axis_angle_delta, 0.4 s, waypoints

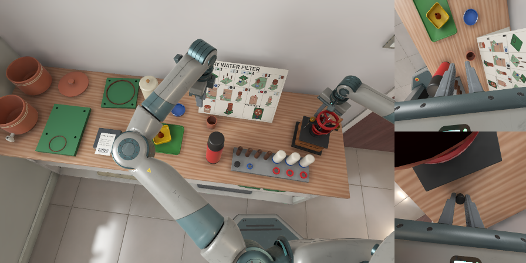R 692 -238 736, 0 0 -100, 76 65 0, 22. L 632 356 1000, 0 0 -100, 94 -33 0, 25. Base. Camera 140 375 1827, 40 0 -92, -1 -100 0

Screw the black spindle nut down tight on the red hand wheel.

right position: -0.2 0.1 16.7; rotation: 0.00 0.00 1.00 23.6; gripper: 0.0
left position: 0.0 0.0 0.0; rotation: 0.97 -0.22 -0.08 0.1
base: 0.0 0.0 0.0
